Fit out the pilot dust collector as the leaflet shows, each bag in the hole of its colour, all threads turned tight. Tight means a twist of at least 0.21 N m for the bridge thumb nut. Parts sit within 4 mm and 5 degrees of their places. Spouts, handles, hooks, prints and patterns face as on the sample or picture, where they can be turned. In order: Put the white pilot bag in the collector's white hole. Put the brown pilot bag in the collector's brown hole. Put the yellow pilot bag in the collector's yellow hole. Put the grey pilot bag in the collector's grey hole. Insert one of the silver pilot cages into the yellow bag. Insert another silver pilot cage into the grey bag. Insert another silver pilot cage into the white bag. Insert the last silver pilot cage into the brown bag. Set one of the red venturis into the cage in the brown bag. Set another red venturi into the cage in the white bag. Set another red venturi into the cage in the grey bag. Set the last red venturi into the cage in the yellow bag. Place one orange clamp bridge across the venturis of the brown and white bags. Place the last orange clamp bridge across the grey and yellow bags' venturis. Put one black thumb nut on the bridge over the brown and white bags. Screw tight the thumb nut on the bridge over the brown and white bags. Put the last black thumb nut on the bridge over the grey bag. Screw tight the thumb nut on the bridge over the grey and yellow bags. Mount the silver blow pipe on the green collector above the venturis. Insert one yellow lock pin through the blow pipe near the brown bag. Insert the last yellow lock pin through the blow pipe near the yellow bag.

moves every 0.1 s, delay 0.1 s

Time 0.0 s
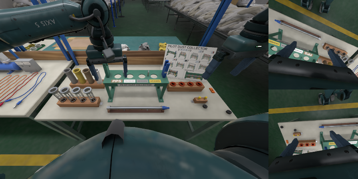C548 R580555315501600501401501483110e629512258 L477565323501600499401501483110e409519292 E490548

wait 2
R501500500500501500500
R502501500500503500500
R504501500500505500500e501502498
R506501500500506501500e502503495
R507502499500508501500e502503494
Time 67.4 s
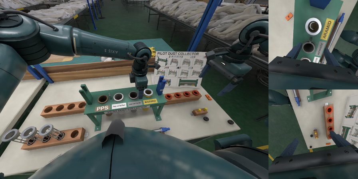C548 R589576323500600500483500599110e632537264 L505594326501600500517500401076e438517300 E490548

L449493476e450485482
L450494474e452486479
L451494471e453489476
L453496469e454493473
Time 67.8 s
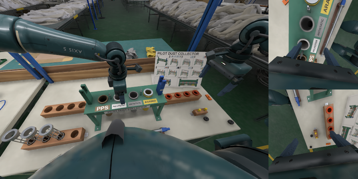C548 R589576323500600500483500599110e632537264 L484591316501600500517500401076e416511292 E490548

L454499467e456497470
L453503469e456501467
L451507472e456506464
L448509477e456510459
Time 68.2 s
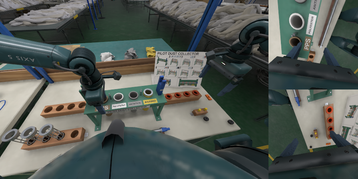C548 R589576323500600500483500599110e632537264 L464590303501600500517500401076e397509280 E490548

L447509481e458514455
L446508484e462518451
L446509485e464525447
L446509487e468533444
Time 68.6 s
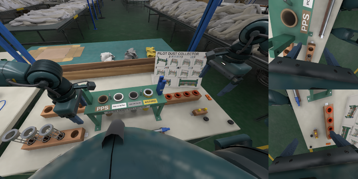C548 R589576323500600500483500599110e632537264 L442594294501600500517500401076e378515260 E490548

L445510488e475537443
L444510488e482534441
L445510489e490530446
L446510490
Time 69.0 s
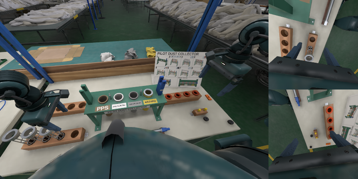C548 R589576323500600500483500599110e632537264 L419598289501600500517500401076e367529236 E490548

L449511491
L459511492
L472510494
L486506498
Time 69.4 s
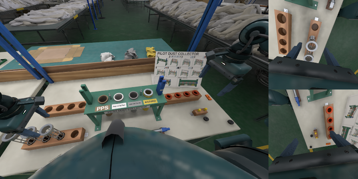C548 R589576323500600500483500599110e632537264 L399602285501600500517500401076e367539217 E490548

L495503500
hold
hold
L501506500
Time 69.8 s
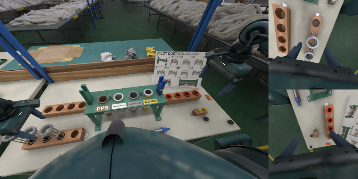C548 R589576323500600500483500599110e632537264 L395604284501600500517500401076e367540215 E490548

L501513501
L500519501
L500520501
L500518501
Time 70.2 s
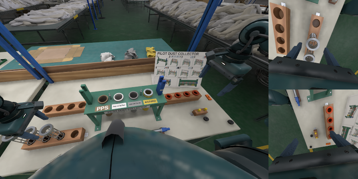C548 R589576323500600500483500599110e632537264 L395609284501600500517500401076e367539216 E490548

L500514500
L500508500
hold
hold
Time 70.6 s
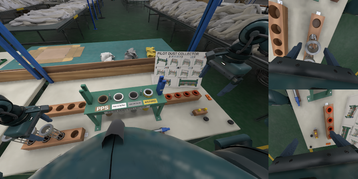C548 R589576323500600500483500599110e632537264 L395615284501600500517500401076e366539218 E490548

L500499500500500500473
hold
hold
hold
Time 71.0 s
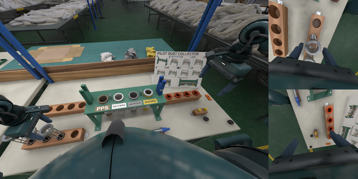C548 R589576323500600500483500599110e632537264 L395615284501600500517500401062e366539218 E490548

hold
hold
L500499500500500500494
L500491500
L500480500
